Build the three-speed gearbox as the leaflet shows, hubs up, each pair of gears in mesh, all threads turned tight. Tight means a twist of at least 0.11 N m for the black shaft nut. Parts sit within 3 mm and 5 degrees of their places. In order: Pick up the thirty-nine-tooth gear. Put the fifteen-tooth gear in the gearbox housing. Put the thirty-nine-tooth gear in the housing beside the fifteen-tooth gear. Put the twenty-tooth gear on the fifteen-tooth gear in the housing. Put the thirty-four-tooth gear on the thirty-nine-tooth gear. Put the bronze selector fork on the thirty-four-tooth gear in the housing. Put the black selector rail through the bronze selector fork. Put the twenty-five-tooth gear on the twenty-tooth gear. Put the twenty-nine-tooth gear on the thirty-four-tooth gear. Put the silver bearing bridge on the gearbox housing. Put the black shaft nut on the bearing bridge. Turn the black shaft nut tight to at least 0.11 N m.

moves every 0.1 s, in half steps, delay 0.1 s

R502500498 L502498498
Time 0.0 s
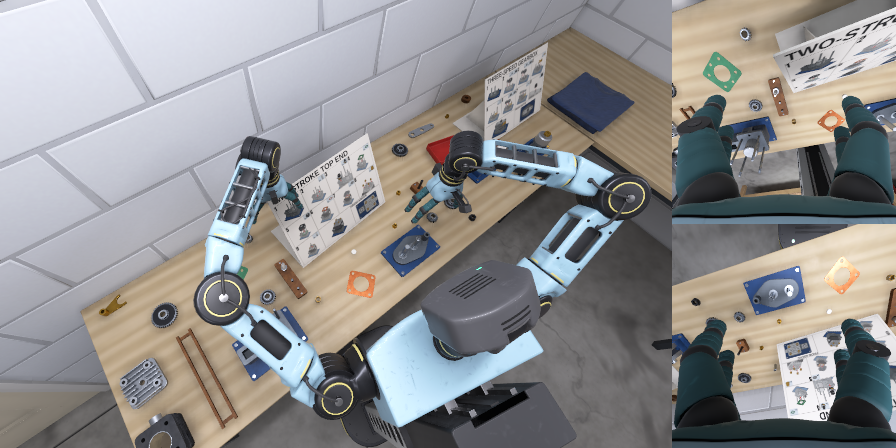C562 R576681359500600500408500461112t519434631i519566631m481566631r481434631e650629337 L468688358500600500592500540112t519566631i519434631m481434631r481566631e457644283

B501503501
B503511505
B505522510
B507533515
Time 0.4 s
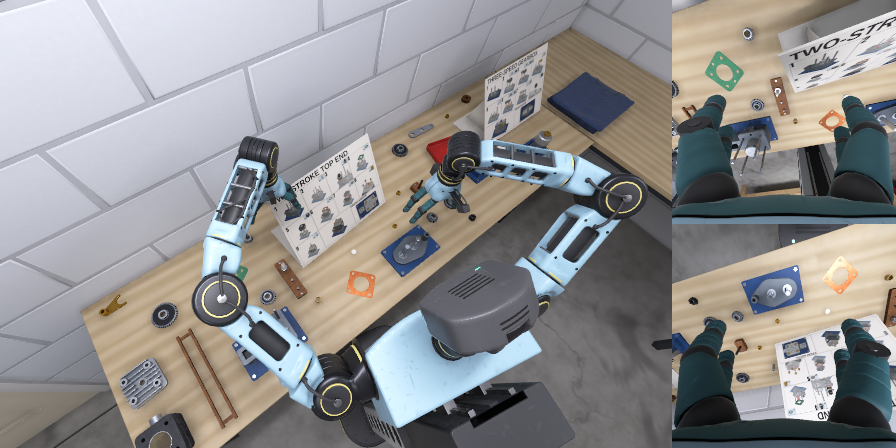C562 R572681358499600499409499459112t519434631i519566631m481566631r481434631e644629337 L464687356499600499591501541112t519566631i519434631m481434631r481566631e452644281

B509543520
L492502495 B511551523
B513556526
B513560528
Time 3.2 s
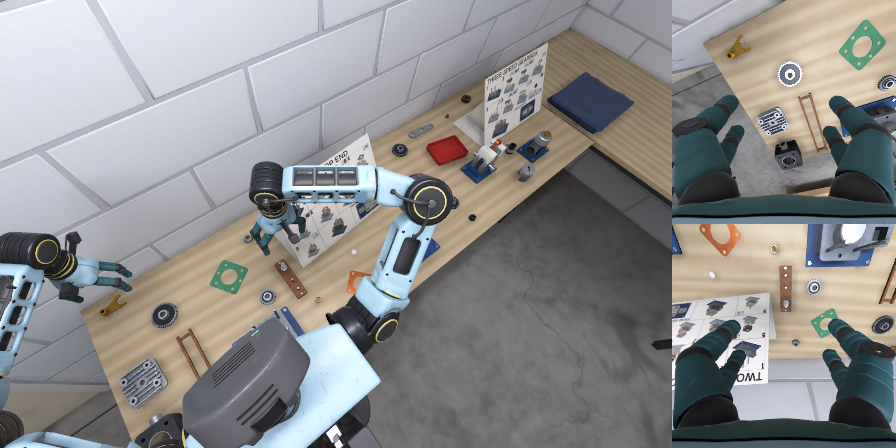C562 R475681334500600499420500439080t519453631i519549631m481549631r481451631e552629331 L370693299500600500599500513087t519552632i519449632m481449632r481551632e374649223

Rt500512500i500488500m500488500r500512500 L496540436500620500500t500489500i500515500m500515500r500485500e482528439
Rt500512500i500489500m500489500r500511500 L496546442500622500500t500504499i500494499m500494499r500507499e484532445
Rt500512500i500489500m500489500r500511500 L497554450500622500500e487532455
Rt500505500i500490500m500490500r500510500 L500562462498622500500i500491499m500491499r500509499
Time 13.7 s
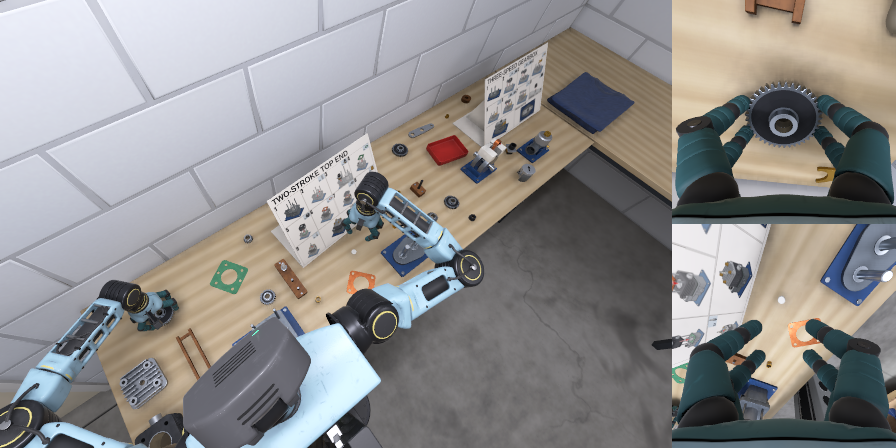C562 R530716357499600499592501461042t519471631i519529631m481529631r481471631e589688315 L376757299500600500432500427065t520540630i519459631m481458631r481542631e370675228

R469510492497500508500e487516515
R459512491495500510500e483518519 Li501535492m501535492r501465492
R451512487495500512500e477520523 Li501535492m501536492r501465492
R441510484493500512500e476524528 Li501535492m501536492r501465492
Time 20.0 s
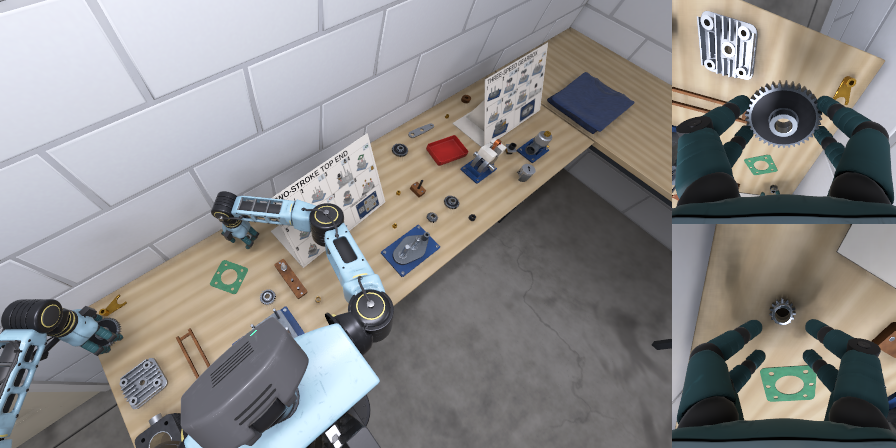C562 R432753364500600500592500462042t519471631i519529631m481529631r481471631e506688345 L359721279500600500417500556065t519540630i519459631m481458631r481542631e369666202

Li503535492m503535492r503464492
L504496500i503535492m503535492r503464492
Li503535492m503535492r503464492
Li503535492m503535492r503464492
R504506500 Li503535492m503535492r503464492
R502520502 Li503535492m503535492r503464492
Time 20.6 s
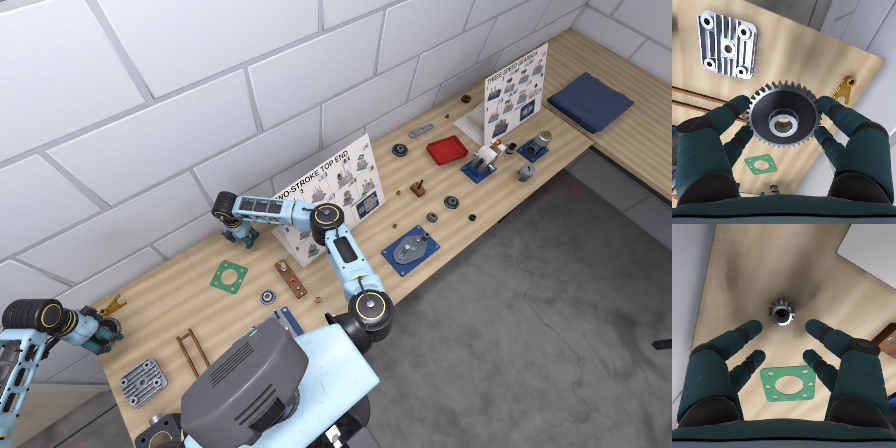C562 R432753364500600500592500462042t519471631i519529631m481529631r481471631e506689345 L359721279500600500417500556065t519540630i519459631m481458631r481542631e369665203

R502536504 Li503535492m503535492r503464492
R502544504 Li503535492m503535492r503464492
R502542502 Li503535492m503535492r503464492
R504534500 Li503535492m503535492r503464492
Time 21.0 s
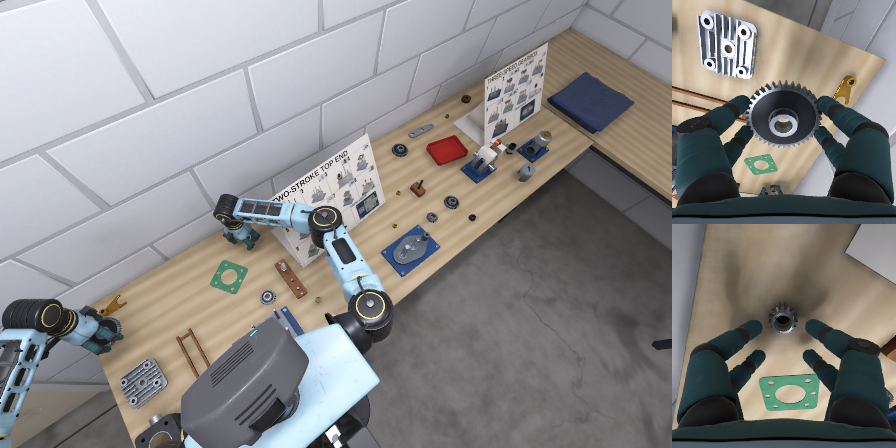C562 R431760364501600500592499461042t519471631i519529631m481529631r481471631e504691344 L359721279500600500417500556065t519540630i519459631m481458631r481542631e369666203

R502524500 Li503535492m503535492r503464492
Li503535492m503535492r503464492
Li503535492m503535492r503464492
R504502500500500502500 Li503535492m503535492r503464492
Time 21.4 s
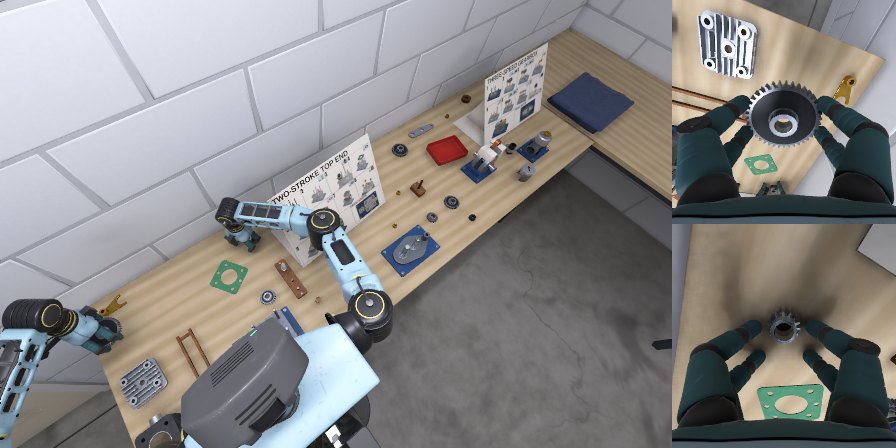C562 R431762364500600500592500462042t519471631i519529631m481529631r481471631e504692344 L359721279500600500417500556065t519540630i519459631m481458631r481542631e369665203

Rt500510500i500490500m500490500r500510500 Li503535492m503535492r503464492
Rt500511500i500488500m500488500r500511500 Li503535492m503535492r503464492
Rt500508500i500491500m500491500r500508500 Li503535492m503535492r503464492
Rt500504499i500491498m500492498r500508498 Li503535492m503535492r503464492
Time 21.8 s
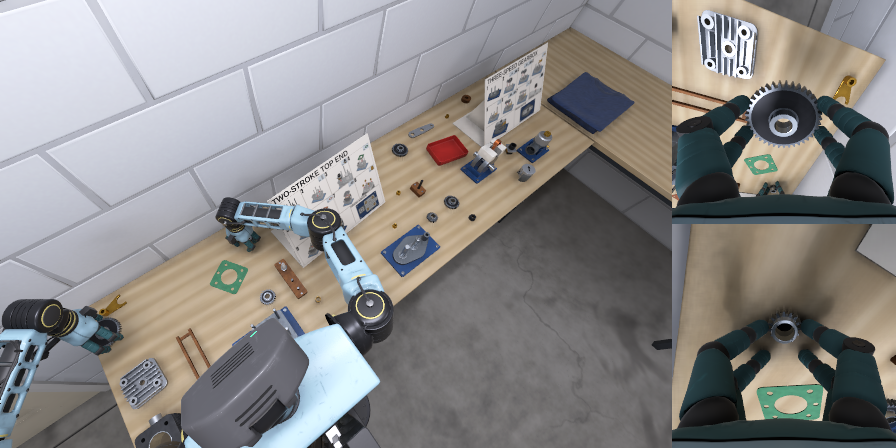C562 R432762364500600500592500462030t519478631i519524632m481520631r481480631e504692344 L359721279500600500417500556065t519540630i519459631m481458631r481542631e369665203

R502502500t500509496i500482493m500486494r500514494 L502496500i503535492m503535492r503464492
Rt500514494i500475490m500480491r500520491 Li503535492m503535492r503464492
R502498500m500484493 Li503535492m503535492r503464492
R504492498t500516495i500475491m500488495r500512495 Li503535492m503535492r503464492
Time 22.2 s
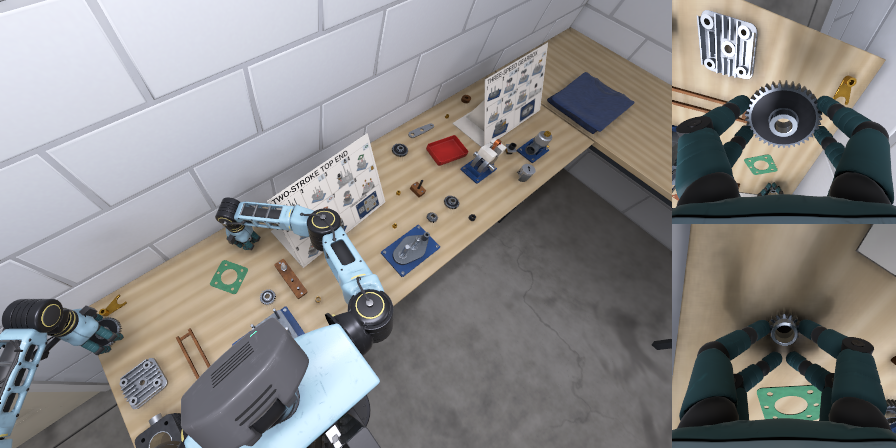C562 R431763364500600500592500462026t519479630i519522630m481506625r481494625e504692344 L359721279500600500417500556065t519540630i519459631m481458631r481542631e369666203

R504486498t500514496i500478492m500495499r500505499 Li503535492m503535492r503464492
R504478498t500509498i500485496m500502502r500498502 Li503535492m503535492r503464492
R502474500t500506499i500488497m500505503r500495503 Li503535492m503535492r503464492
R502470500m500504502r500496502 Li503535492m503535492r503464492
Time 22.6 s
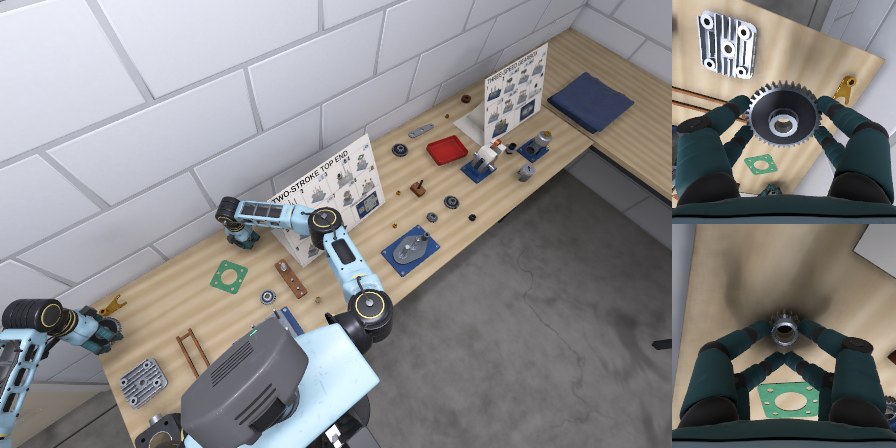C562 R431760364500600500592500462027t519479630i519522631m481508627r481492627e505691344 L359721279500600500417500556065t519540630i519459631m481458631r481542631e369666203

R504472500m500503501 Li503535492m503535492r503464492
Rt500508498 Lt499479498i503535492m503535492r503464492
Li503535492m503535492r503464492
Li503535492m503535492r503464492
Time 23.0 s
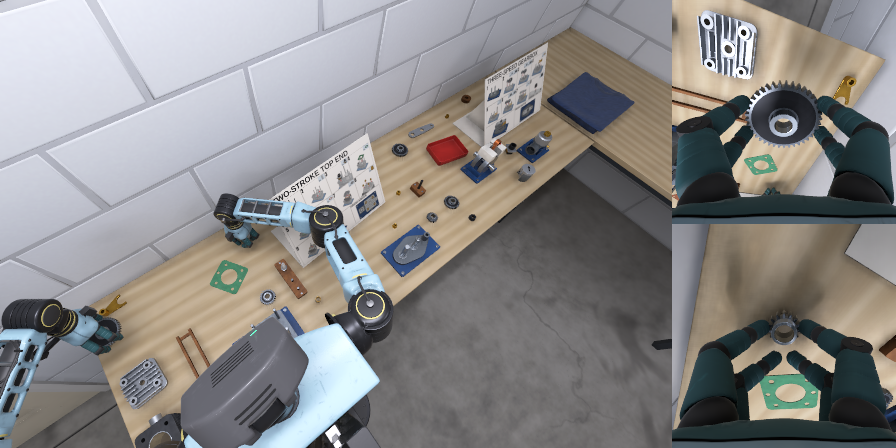C562 R431757364500600500592500462027t519479631i519522631m481511628r481490628e505690345 L359721279500600500417500556065t519540631i519459631m481458631r481542631e369666203

Lt499478497i503536492m503537491r503463492
Li503536492m503537491r503463492
Li503537492m503538491r503463492
R502488498500502500500 Li503537491m503537491r503463491
R502468498500506500500 Li503536491m503537491r503463491
R504440494500510500500 Li503536492m503537491r503463491
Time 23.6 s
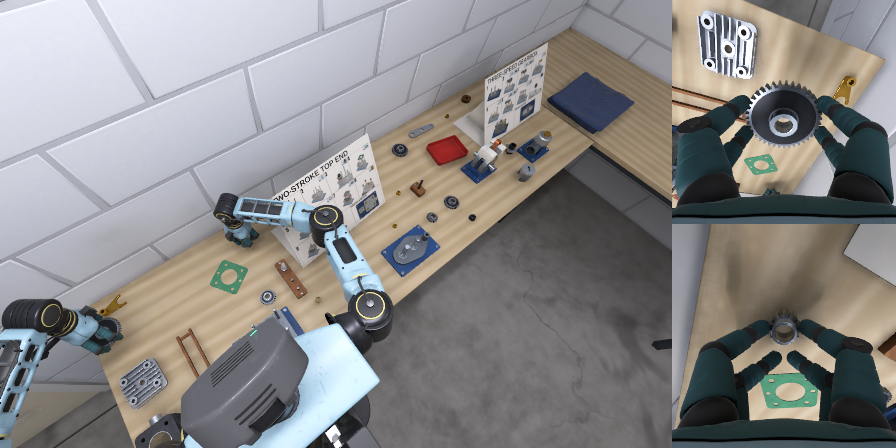C562 R431755364500600500592500461027t519479631i519522631m481511628r481490628e505689345 L359721279500600500417500556065t519540631i519459631m481458631r481542631e369666203

R505410488500516500500 Li503536492m503537491r503463491
R506388474500520500500 Li503536491m503537491r503463491
R509378455500524500500t500509498i500485496m500497499r500502499 Li503536491m503537491r503463491
R514384433500526498500t500511497i500482495m500495498r500505498 Li503536491m503537491r503463491
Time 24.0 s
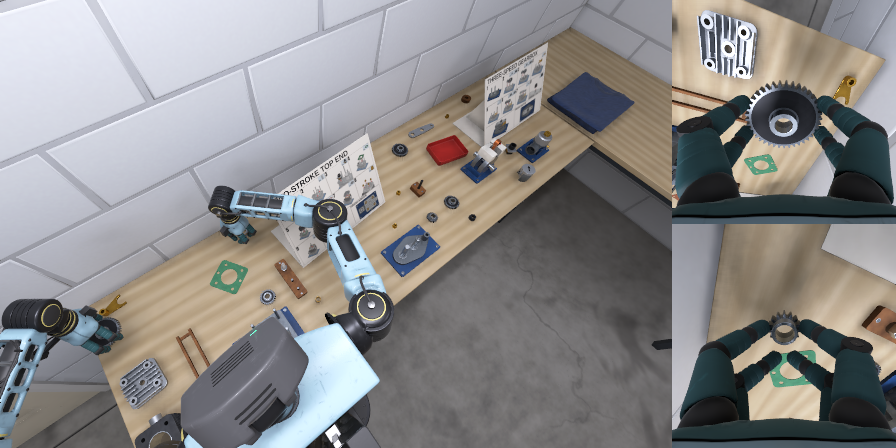C562 R432740361500600500588500452027t519479631i519522631m481510628r481490628e508683347 L359721279500600500417500556065t519540631i519459631m481458631r481542631e369666203

R518402409500526498500t500512496i500480493m500493497r500507497 Li503536492m503537491r503463491
R521424384500528498500t500514495i500478491m500493496r500508496 Li503536492m503537491r503463491
R523438360500530498500i500477491m500493497 Li503536491m503537491r503463491
R526446346498532498500t500514495m500493497r500506497 Li503536491m503537491r503463491
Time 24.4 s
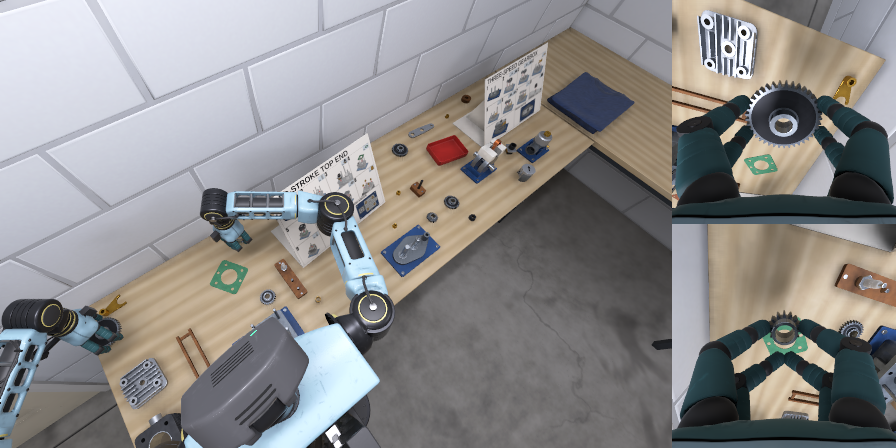C562 R434726344500600501579500439026t519479631i519522631m481506626r481494626e510679349 L359721279500600500417500556065t519540631i519459631m481458631r481542631e369666203

R528450338498532498500m500494497 Li504536491m503537491r503463491
R528454342498530498500 Li504536492m504537491r504463491
R525458356498528498500e467472490 Li504536492m504537491r504463491
R522464378498522498500e467460488 Li504536491m504537491r504463491e500500502
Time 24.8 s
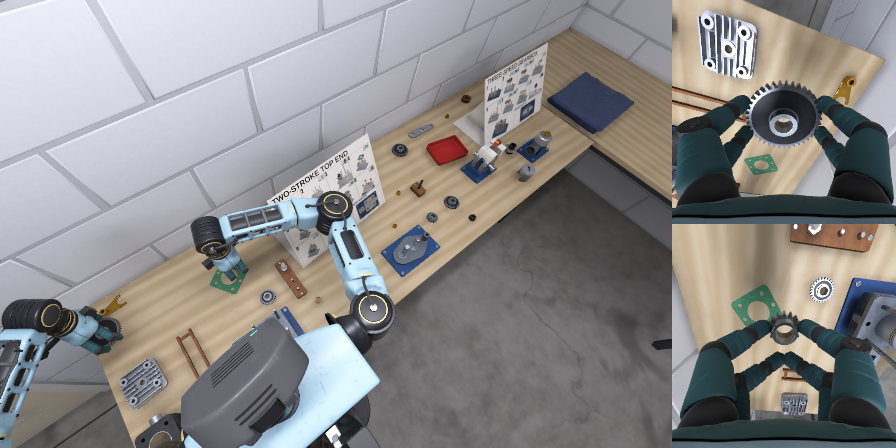C562 R437718320501600501568500426026t519480631i519522631m481506626r481494626e507676348 L359721279500600500417500556065t519540631i519459631m481458631r481542631e369666203

R518472405498518498500e473462490 Li504536491m504537491r504463491
R516482433498512498500e479476491 Li504536491m504537491r504463491
R509490459e488490495 Li504536492m504537491r504463491
Re492498497 Li504536492m504537491r504463491
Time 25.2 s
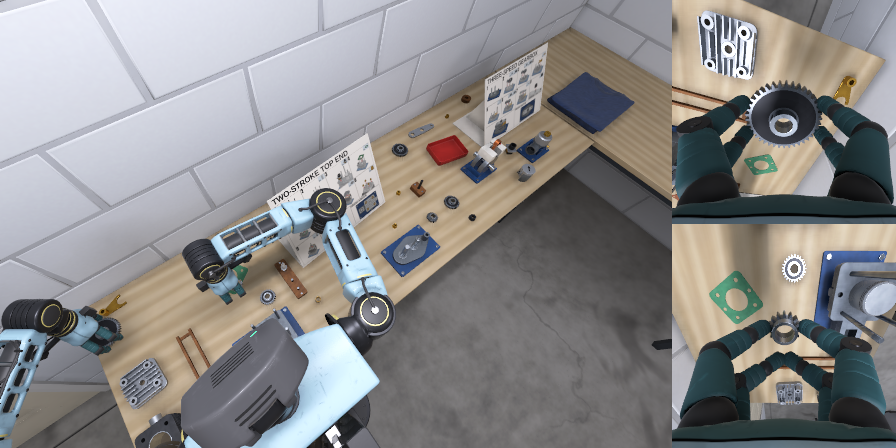C562 R440715307501600500562500421026t519480631i519522631m481506626r481494626e504671346 L359721279500600500417500556065t519540631i519459631m481458631r481542631e369666203

Li504536491m504537491r504463491
Li504536491m504537491r504463491
Li504536491m504537491r504463491
Li504536491m504537491r504463491
R504498500 Li504536491m504537491r504463491 B500499500
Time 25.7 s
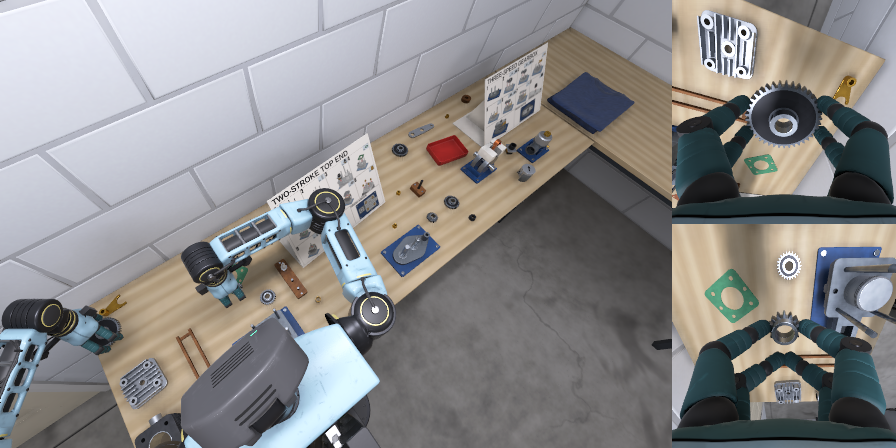C562 R440715306502600500561499421026t519480631i519522631m481506626r481494626e503671346 L359721279500600500417500556065t519540631i519459631m481458631r481542631e369665203

Li504536491m504537491r504463491 B499494500
Li504536491m504537491r504463491 B497486500
L508494501500500500500i504536492m504538491r504463492 B496478500
Li504536492m504538491r504463492 B494471500
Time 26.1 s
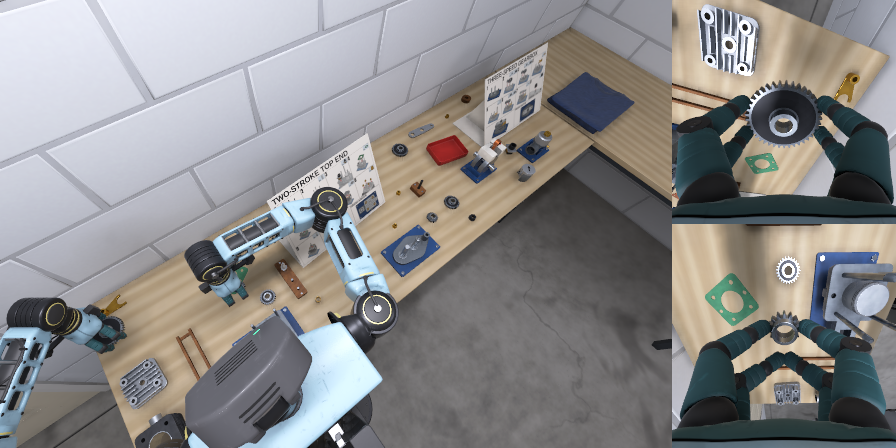C562 R444715309502600500561499421026t519480631i519522631m481506626r481494626e509671349 L364722281501600500417500556065t519540631i519459631m481458631r481542631e374665205

Li504536491m504537491r504463491 B493464500
Li504536491m504537491r504462491 B492458500
Li504536491m504537491r504463491 B491452500
Li504536491m504537491r504463491 B490447500
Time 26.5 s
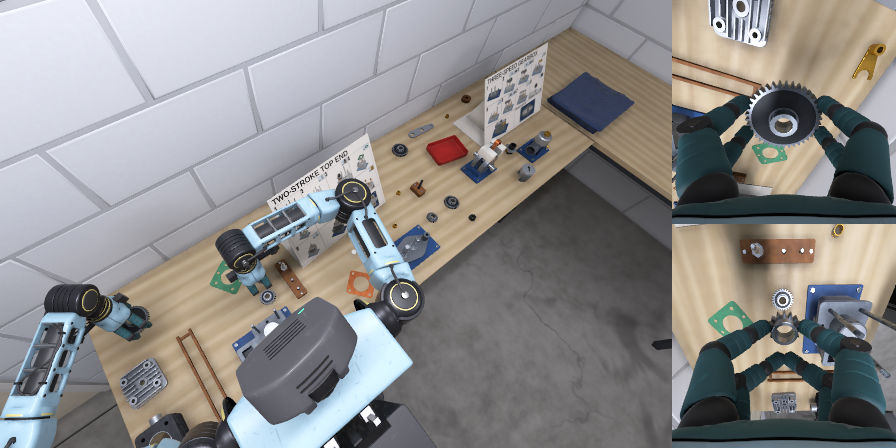C562 R461715317502600500561499421026t519480631i519522631m481506626r481494626e525672357 L380721289501600500417501556065t519540631i519459631m481458631r481542631e390665213

Li504536491m504537491r504463491 B489442500
Li504536492m504537491r504463492 B488438500
Li504536492m504537491r504463492 B487435500
Li504536491m504537491r504463491 B487432500
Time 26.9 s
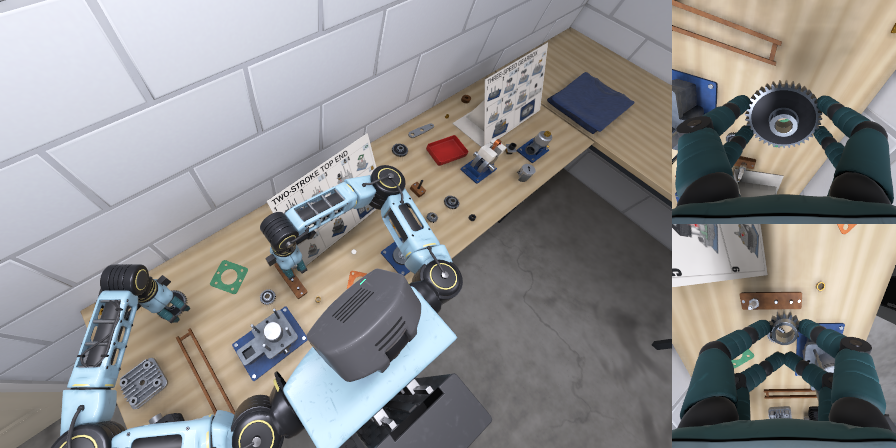C562 R485715329502600500561499421026t519480631i519522631m481506626r481494626e549671369 L405721302501600500417501556065t519540631i519459631m481458631r481542631e415665225

Li504536491m504537491r504463491 B486431500
Li504536491m504537491r504463491 B486430500
Li504536491m504537491r504463491 B487430500
Li504536491m504537491r504463491 B487431500
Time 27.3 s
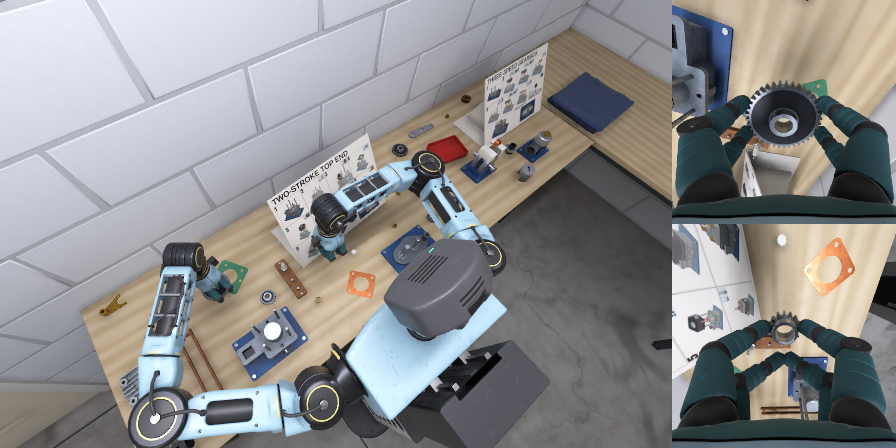C562 R513715343502600500561499421026t519480631i519522631m481506626r481494626e577671383 L433721315501600500417500556065t519540631i519459631m481458631r481542631e442665239

Li504536491m504537491r504463491 B487433500
Li504536491m504537491r504463491 B487436500
Li504536491m504537491r504463491 B488439501
Li504536491m504537491r504463491 B489443501
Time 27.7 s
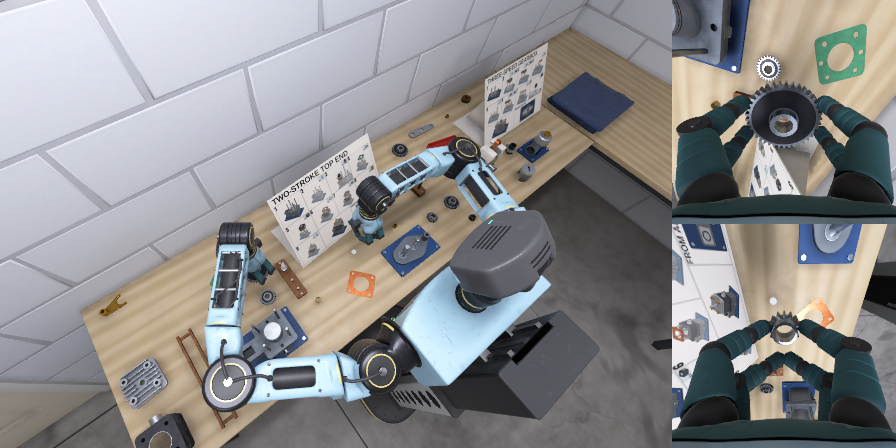C562 R539715356502600500561499421026t519480631i519522631m481506626r481494626e603671395 L459721328500600500417500556065t519540631i519459631m481458631r481542631e468665252

Li504536491m504537491r504463491 B490448500
Li504536491m504537491r504463491 B491453500
Li504536491m504537491r504463491 B492459500
Li504536491m504537491r504463491 B494466500
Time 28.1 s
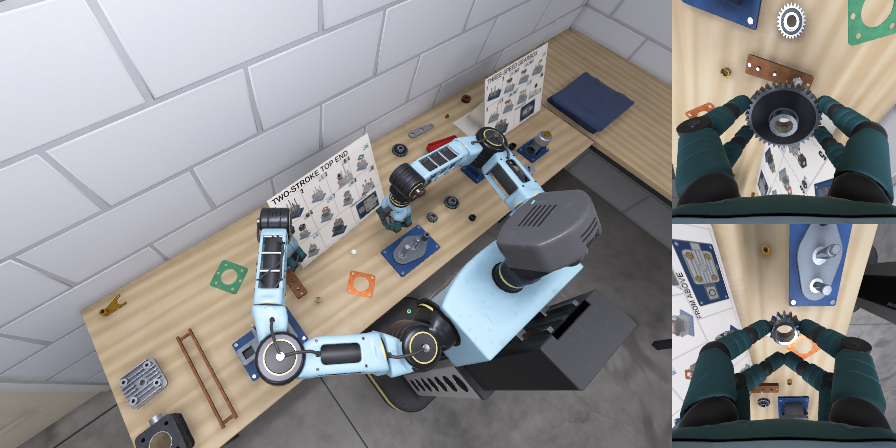C562 R558715366501600500561499421026t519480631i519522631m481506626r481494626e622671405 L478721338500600500417500556065t519540631i519459631m481458631r481542631e488665261

Li504536491m504537491r504463491 B495473500
Li504536491m504537491r504463491 B496480500
Li504536491m504537491r504463491 B497488500
Li504536491m504537491r504463491
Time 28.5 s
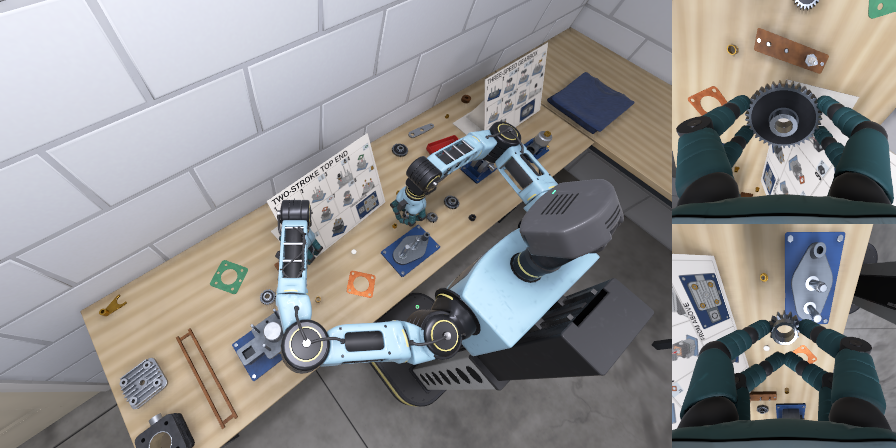C562 R567715370501600500561499421026t519480631i519522631m481506626r481494626e630671409 L487721342500600500417500556065t519540631i519459631m481458631r481542631e496665265

Li504536491m504537491r504463491
Li504536491m504537491r504463491
Li504536491m504537491r504463491
Li504536492m504537491r504463492
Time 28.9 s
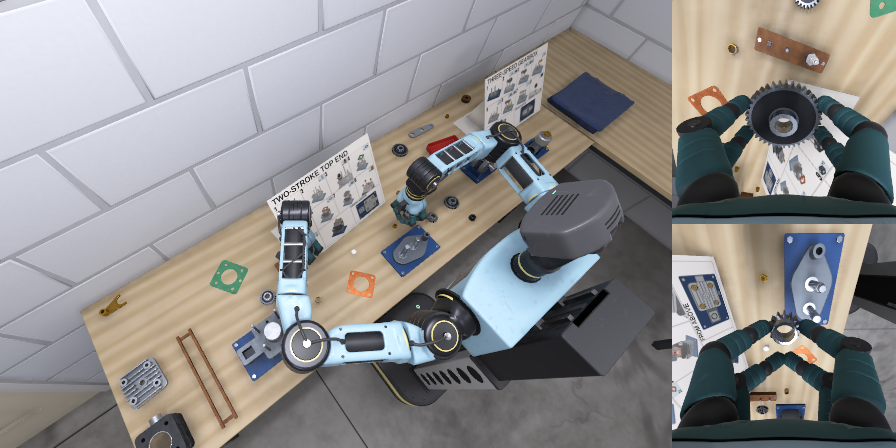C562 R566715369502600500561499421026t519480631i519522631m481506626r481494626e630671409 L486722341501600500417501556065t519540631i519459631m481458631r481542631e496665265

Li504536492m504537491r504463492
Li504536491m504537491r504463491
Li504536491m504537491r504462491
Li504536491m504537491r504463491
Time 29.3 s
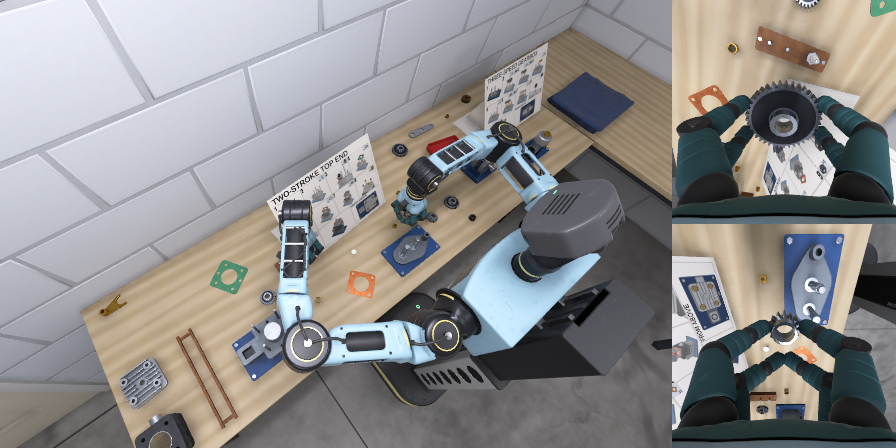C562 R566715369502600500561499421026t519480631i519522631m481506626r481494626e630671409 L486721342501600500417500556065t519540631i519459631m481458631r481542631e496665265

Li504536491m504537491r504463491
Li504536491m504537491r504463491
Li504536491m504537491r504463491
Li504536491m504537491r504463491
Li504536491m504537491r504463491
R505502490 Li504536491m504537491r504463491
R508510475 Li504536491m504537491r504463491
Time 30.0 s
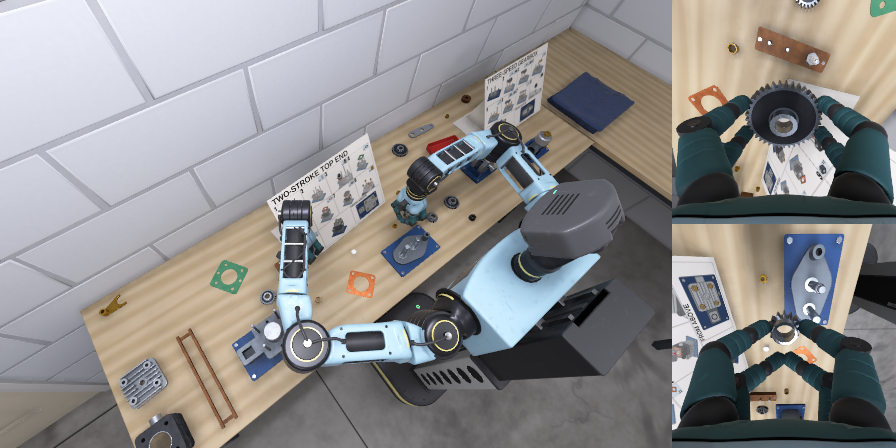C562 R566715369502600500561499421026t519480631i519522631m481506626r481494626e630671409 L486721342501600500417501556065t519540631i519459631m481458631r481542631e496665265

R513518455 Li504536491m504537491r504463491
R518528437 Li504536491m504537491r504463491
R520534431 Li504536491m504537491r504463491
R518538435 Li504536491m504537491r504463491
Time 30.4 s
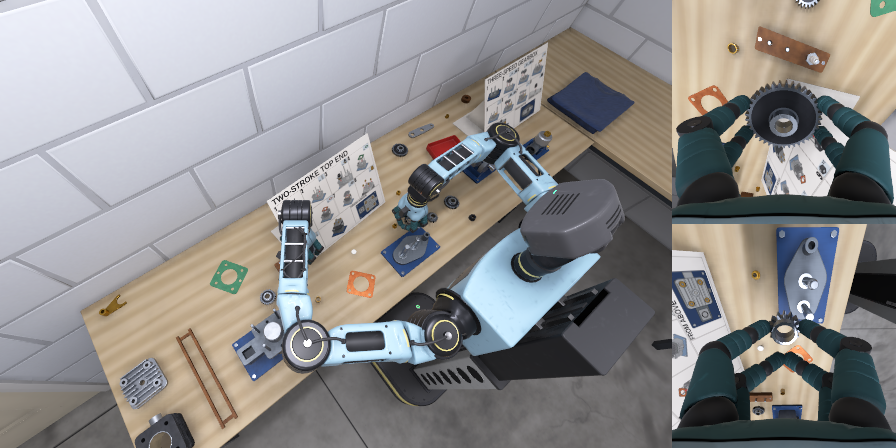C562 R568718362502600500561499421026t519480631i519522631m481506626r481494626e627673408 L486721342501600500417501556065t519540631i519459631m481458631r481542631e496665265

R514546445 Li504536491m504537491r504463491
R514560461 Li504536491m504537491r504463491
R510566473 Li504536491m504537491r504463491
R507562486 Li504536491m504537491r504463491
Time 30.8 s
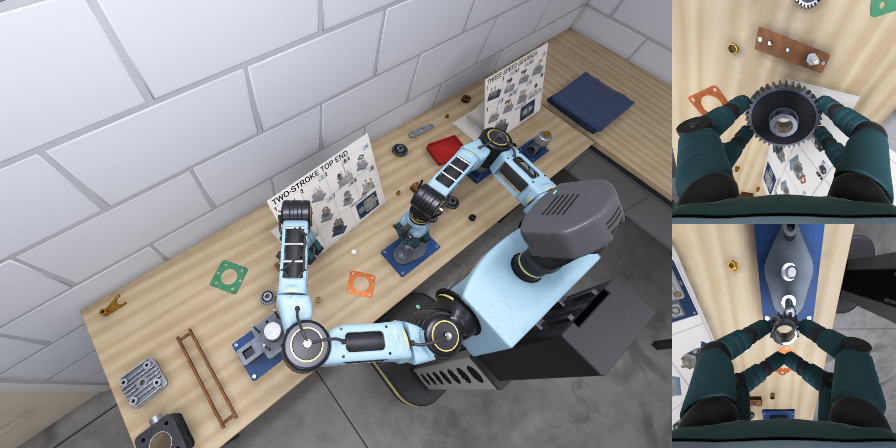C562 R570726354502600500561499421026t519480631i519522631m481506626r481494626e624677406 L486721342501600500417501556065t519540631i519459631m481458631r481542631e496665265

R505546492 Li504536491m504537491r504463491
Li504536491m504537491r504463491
Li504536491m504537491r504463491
Li505536491m504537491r504463491
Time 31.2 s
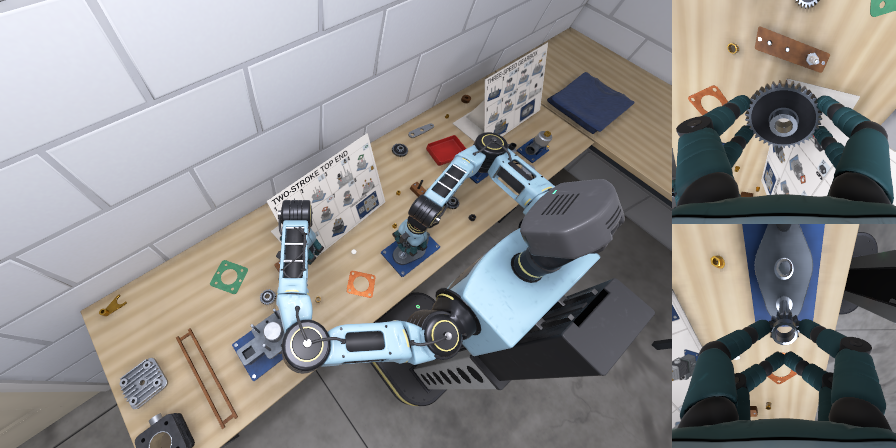C562 R570734353502600500561499421026t519480631i519522631m481506626r481494626e624680406 L486721342501600500417501556065t519540631i519459631m481458631r481542631e496665265

Li505536491m504537491r504463491
Li505536491m505537491r505463491
Li505536491m505537491r505463491
R502506500 Li505536491m505537491r505463491
R502516500 Li505536491m505537491r505463491
R502524500 Li505536491m505537491r505463491
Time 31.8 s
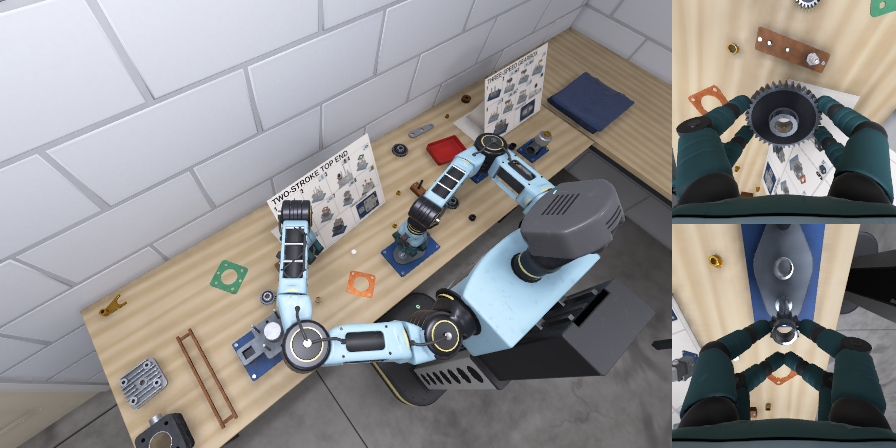C562 R570735353502600500561499421026t519480631i519522631m481506626r481494626e624680406 L486721342501600500417501556065t519540631i519459631m481458631r481542631e496665265

R502524500500502498500 Li505536491m505537491r505463491
R502524500 Li505536491m505537491r505463491
R502522498 Li505536491m505537491r505463491
R502530498 Li505536491m505537491r505463491
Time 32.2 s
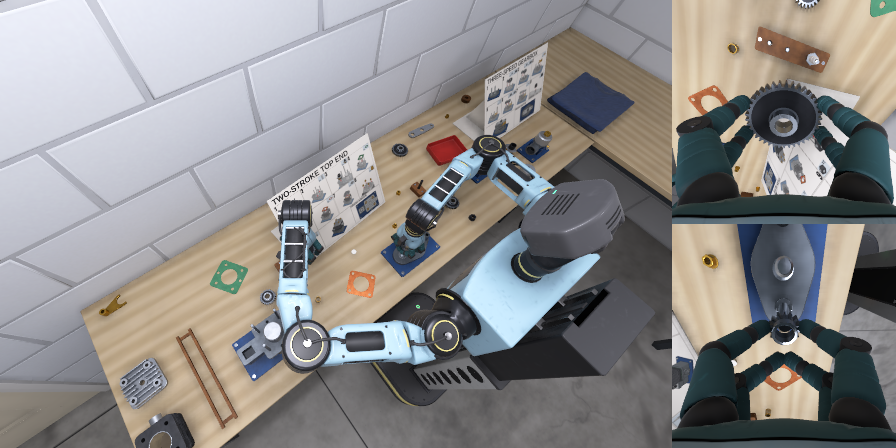C562 R570739353503600500561498421026t519480631i519522631m481506626r481494626e624682406 L486721342501600500417501556065t519540631i519459631m481458631r481542631e496665265

R504542500500500502500 Li505536491m505537491r505463491
R504556500 Li505536491m505537491r505463491
R504564500 Li505536491m505537491r505463491
R504564500 Li505536491m505537491r505463491
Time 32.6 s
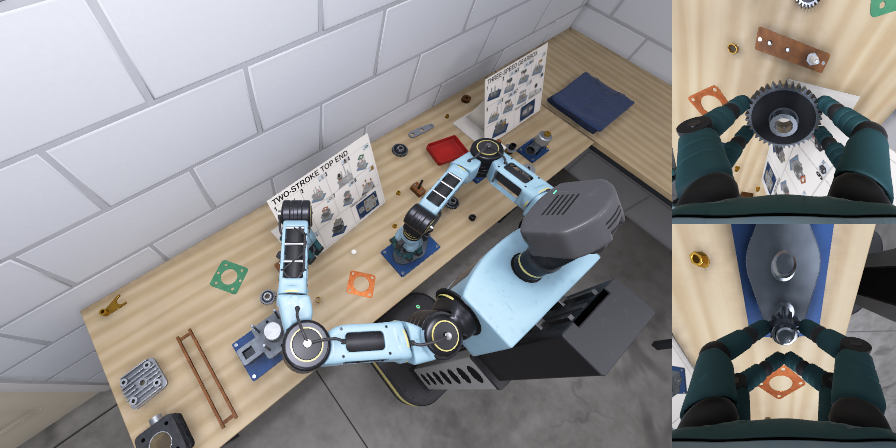C562 R570747353502600500561498421026t519480631i519522631m481506626r481494626e624686405 L486721342501600500417500556065t519540631i519459631m481458631r481542631e496665265

R504554500 Li505536491m505537491r505463491
R502542500 Li505536491m505537491r505463491
R502530500 Li505536491m505537491r505463491
R502520498 Li505536491m505537491r505463491
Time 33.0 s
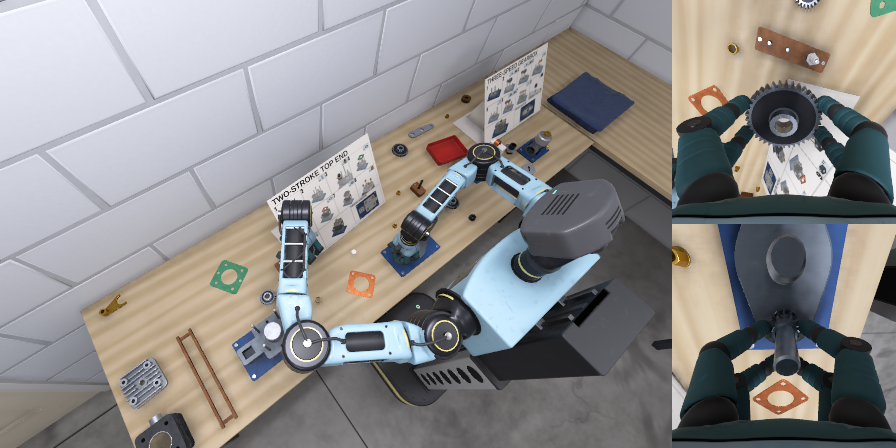C562 R570755353502600500561498421026t519480631i519522631m481506626r481494626e624690404 L486721342501600500417501556065t519540631i519459631m481458631r481542631e496665265

Li505536491m505537491r505463491
Li505536491m505537491r505463491
Li505536492m505537491r505463491
Li505536492m505537491r505463491
Li505536491m505537491r505463491
Li505536491m505537491r505463491
Rt500507498i500488496m500497499r500503499 Li505536491m505537491r505463491
Rt500499500i500499500m500501500r500501500 Li505536491m505537491r505463491
Rt500498500i500502500m500502500r500498500 Li505536491m505537491r505462491
Rt500496500i500504500m500504500r500496500 Li505536492m505537491r505462491
Rt500493500i500507500m500513502r500486502 Li505536491m505537491r505463491
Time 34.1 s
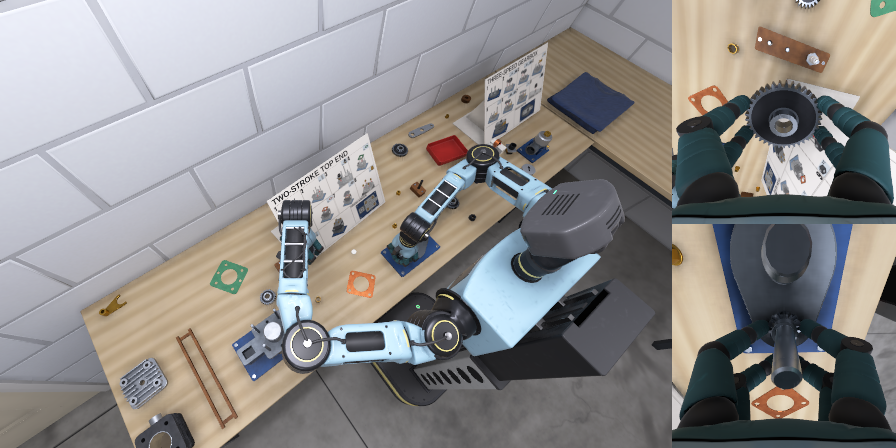C562 R570756352502600500561498421030t519477631i519524631m481508627r481493627e624690404 L486721342501600500417501556065t519540631i519459631m481458631r481542631e496665265

Rt500492500i500507499m500516503r500484503 Li505536491m505537491r505463491
Rt500497501i500503500m500515504r500485504 Li505536491m505537491r505463491
Rm500510503r500489503 Li505536492m505537491r505462491
Rt500502500i500498500m500506502 Li505536492m505537491r505462491
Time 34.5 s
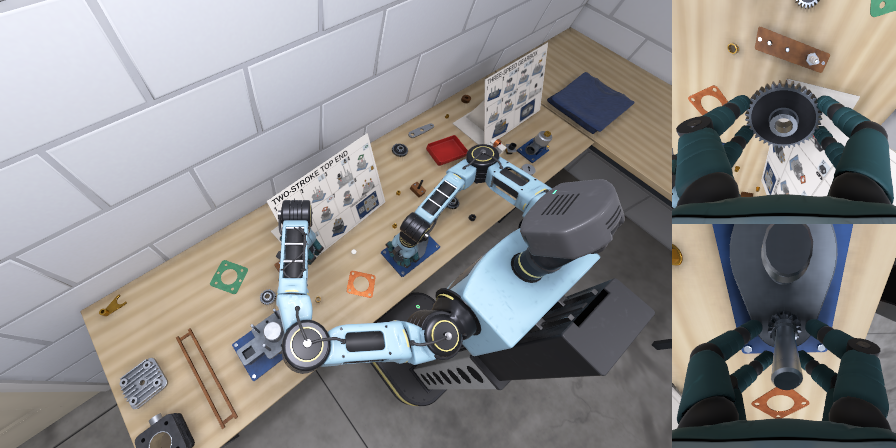C562 R570756352502600500561498421043t519471631i519530631m481523630r481478630e624690404 L486721342501600500417501556065t519540631i519459631m481458631r481542631e496665265

Rm500504501r500496501 Li505536491m505537491r505463491
R504492500i500499500 Li505536491m505537491r505463491
R504482500 Li505536491m505537491r505463491
R504466500t500498500i500501500m500503500r500497500 L514496501i505536492m505537491r505462491
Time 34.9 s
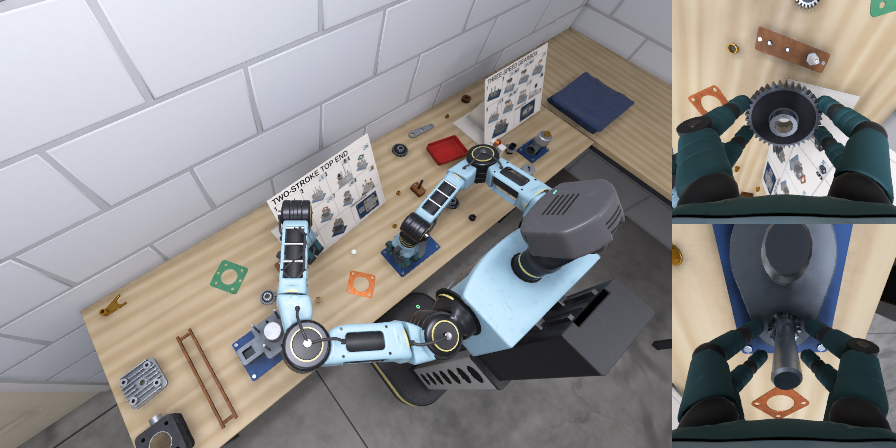C562 R570756352502600500561498421040t519472631i519528631m481527631r481473631e624690404 L486721342501600500417501556065t519540631i519459631m481458631r481542631e496665265

R504448500500500502500m500502500 L532496506500502500500i505536492m505537491r505462491
R504428500500500504500r500498500 L557498512500506500500i505536491m505537491r505463491
R504410502 L583500517500508500500i505536491m505537491r505463491
R511404509500500504500 L608502523500510500500i505536491m505537491r505463491
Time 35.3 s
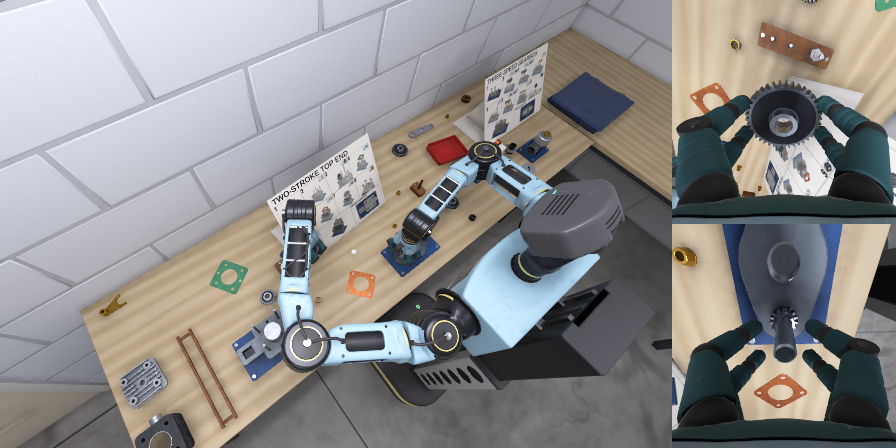C562 R570747353501600500561499421042t519471631i519529631m481529631r481471631e625685406 L491722343500600500418500558065t519540631i519459631m481458631r481542631e496665267

R522406525 L630502528500512500500i505536491m505537491r505463491
R541418547 L646504533500512500500i505536491m505537491r505462491e500484558
R561432572 L657504534500514500500i505536491m505537491r505462491e503480572
R578448597 L661504536500514500500i505536491m505537491r505463491e505480584
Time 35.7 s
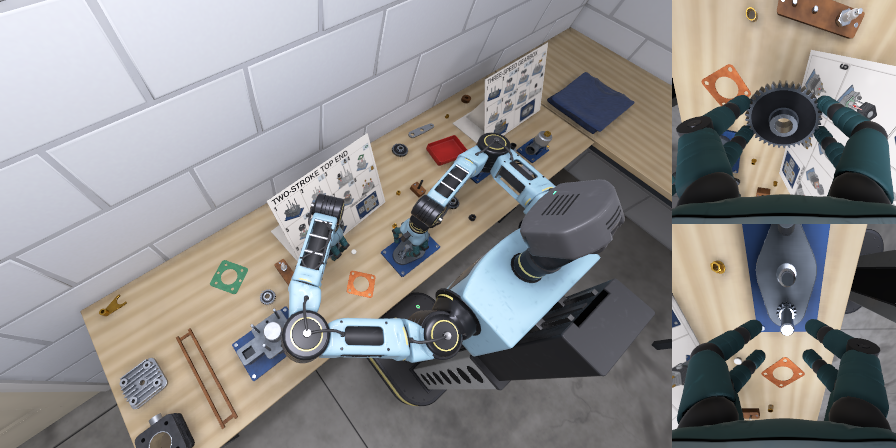C562 R573733357499600500561501421042t519471631i519529631m481529631r481471631e633679410 L511723347500600500422500563065t519540631i519459631m481458631r481542631e496663274

R591462612 L662504534502514498500i505536491m505537491r505463491e512484595
R602472620 L662504534502514498500i505536491m505537491r505463491e519484605
R610480621 L662506534500514498500i505536491m505537491r505463491e528486616
R618484619 L662506534500514498500i505536491m505537491r505463491e540486626
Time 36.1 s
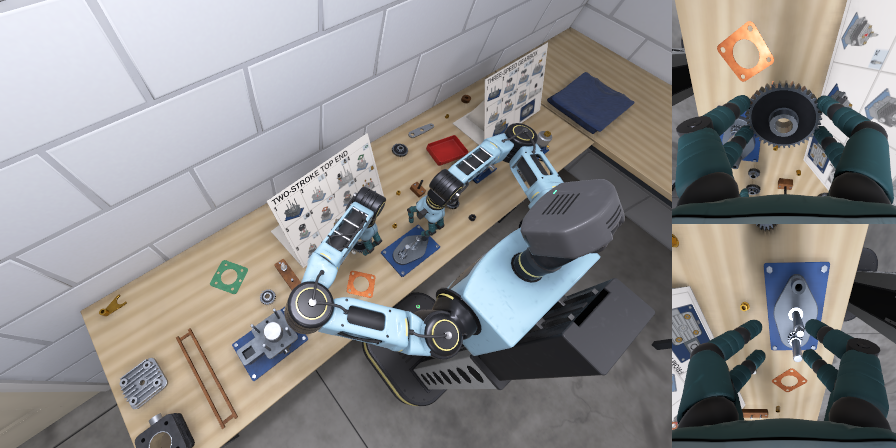C562 R587727375499600499561500421042t519471631i519529631m481529631r481471631e657676415 L537724353500600500427500568065t519540631i519459631m481458631r481542631e498661290

R625486612 L662506534500514498500i505536491m505537491r505463491e552488629
R633488606 L662506534502514498500i505536491m505537491r505463491e564492628
R639488597 L658510532502514498500i505536491m505537491r505463491e576496625
R640486587 L646518531502514498500i505536491m505537491r505463491e577504613
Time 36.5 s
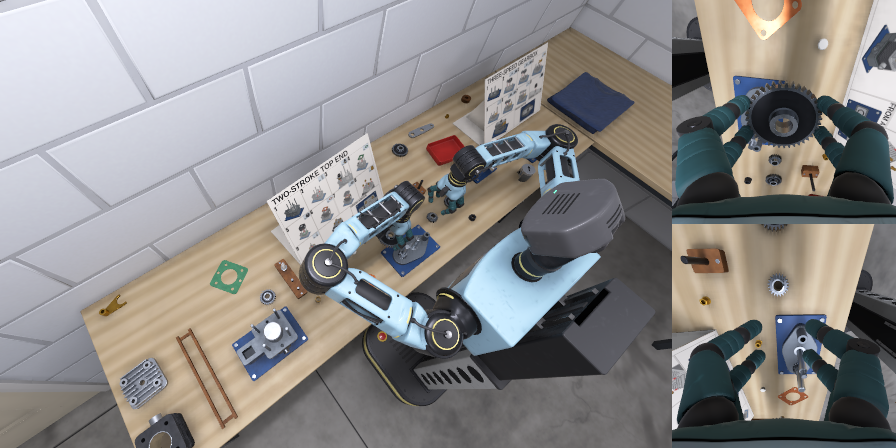C562 R607724393498600499561500421042t519471631i519529631m481529631r481471631e685675409 L562725359500600500432500574065t519540631i519459631m481458631r481542631e507659311

R642486581 L626526526502512498500i505536491m505537491r505463491e576512597
R635488569 L597534518502510498500i505536491m505537491r505463491e565516574
R622490560 L565538512502508498500i505536491m505537491r505463491
R601490550 L536532506i505536491m505537491r505463491
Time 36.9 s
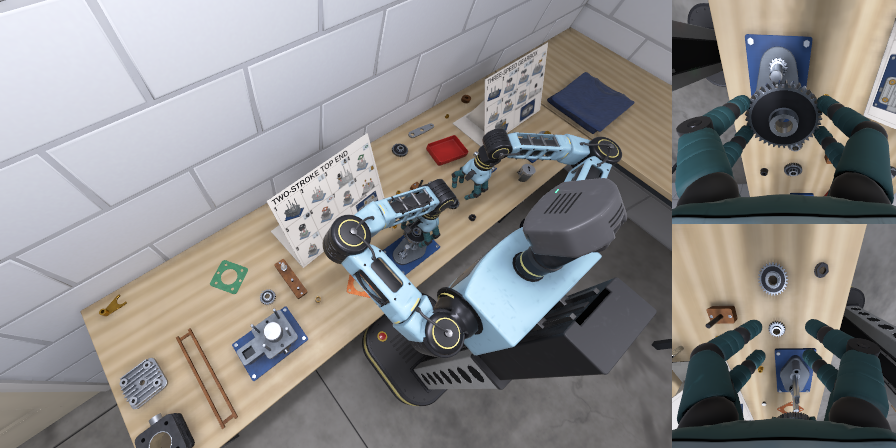C562 R629722406498600499561501421042t519471631i519529631m481529631r481471631e707673394 L582730363500600500437500578065t519540631i519459631m481458631r481542631e518661324

R579492537 L516520503i505536491m505537491r505463491
R554494525 Li505536491m505537491r505463491
Li505536491m505537490r505463491
Li505536491m505537490r505463491
